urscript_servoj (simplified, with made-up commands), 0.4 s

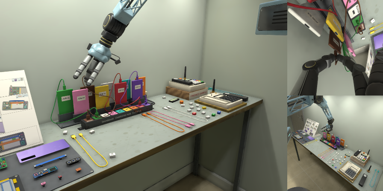R joints -44 69 8 65 27 28 -151, 617 767 1019, 0 49 -87, -100 8 5, 1, tips 0 -11 175, 30 124 158, 0 13 178, -30 126 155. Torso joints 769. Base. Camera -398 589 1231, 95 -9 -29, -9 -100 0
servoj([-0.7702, 1.2083, 0.1476, 1.1330, 0.4743, 0.4806, -2.6441])
rq_move(254)
set_thumb([0.000, -0.011, 0.175])
set_index([0.030, 0.124, 0.158])
set_middle([0.000, 0.013, 0.178])
set_ring([-0.030, 0.126, 0.155])
set_torso([0.769])
set_base([0.000, 0.000, 0.0000])

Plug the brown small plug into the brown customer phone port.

servoj([-0.7883, 1.2258, 0.1198, 1.1095, 0.4909, 0.5019, -2.6582])
rq_move(255)
set_thumb([0.000, -0.007, 0.173])
set_index([0.030, 0.126, 0.156])
set_middle([0.000, 0.005, 0.175])
set_base([0.000, 0.000, 0.0002])
